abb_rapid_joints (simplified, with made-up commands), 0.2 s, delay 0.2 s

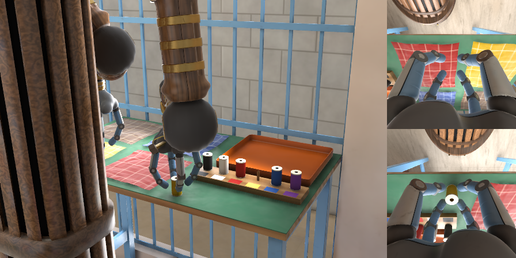R joints -53 -16 14 106 4 -91 -7, 361 -57 25, 0 0 -100, 70 71 0, 47, tips 0 -33 178, 33 0 179, 0 33 179, -33 0 179. L joints -90 47 136 120 -30 -84 -97, 370 249 94, 0 0 -100, -72 70 0, 47, tips 0 33 178, 33 0 179, 0 -33 179, -34 0 179. Torso joints 628. Base. Camera -643 -750 618, 80 50 -33, 52 -85 -2
T_ROB_R: MoveAbsJ [-52.6,-16.0,14.1,106.1,3.8,-90.7,-6.6], v10, fine, tool0;
T_ROB_R: g_MoveTo 47.1;
T_ROB_R: Set_thumb [0.0,-33.4,178.4];
T_ROB_R: Set_index [33.5,-0.1,178.9];
T_ROB_R: Set_middle [-0.1,33.3,178.6];
T_ROB_R: Set_ring [-33.5,0.2,179.2];
T_ROB_L: MoveAbsJ [-89.9,46.7,136.3,120.4,-30.4,-83.9,-97.4], v10, fine, tool0;
T_ROB_L: g_MoveTo 47.0;
T_ROB_L: Set_thumb [0.0,33.3,178.4];
T_ROB_L: Set_index [33.4,0.1,178.7];
T_ROB_L: Set_middle [0.0,-33.3,178.7];
T_ROB_L: Set_ring [-33.6,0.0,178.7];
Set_torso [628.2];
Set_base [0.0,0.0,0.0];

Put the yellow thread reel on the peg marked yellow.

T_ROB_R: g_MoveTo 32.2;
T_ROB_R: Set_thumb [0.0,-24.5,179.3];
T_ROB_R: Set_index [24.3,-0.1,179.1];
T_ROB_R: Set_middle [-0.1,25.2,178.8];
T_ROB_R: Set_ring [-23.6,0.2,179.4];
T_ROB_L: g_MoveTo 47.1;
T_ROB_L: Set_thumb [0.0,33.6,178.4];
T_ROB_L: Set_index [33.3,0.1,178.7];
T_ROB_L: Set_middle [0.0,-33.4,178.6];
T_ROB_L: Set_ring [-33.3,0.0,178.6];
Set_base [0.1,-0.1,0.0];
